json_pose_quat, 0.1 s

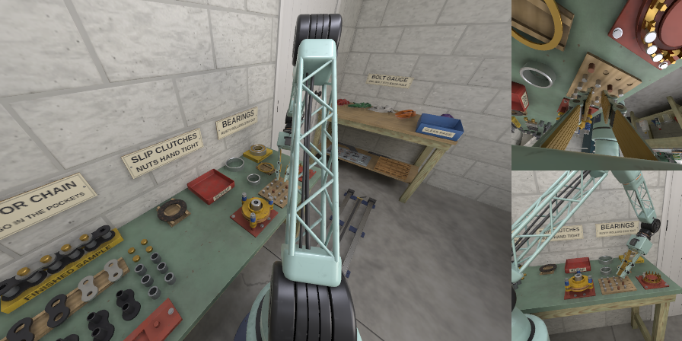R 396 -505 66, -25 59 -77, -92 -38 0, 25. Base. Camera 36 144 670, 51 -60 -61, -76 -65 0
{"arm": {"position": [0.396, -0.505, 0.066], "rotation": [0.190, -0.782, 0.522, 0.284], "gripper": 0.025}, "base": [0.000, 0.000, 0.000]}

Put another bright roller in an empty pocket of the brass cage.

{"arm": {"position": [0.396, -0.506, 0.054]}}
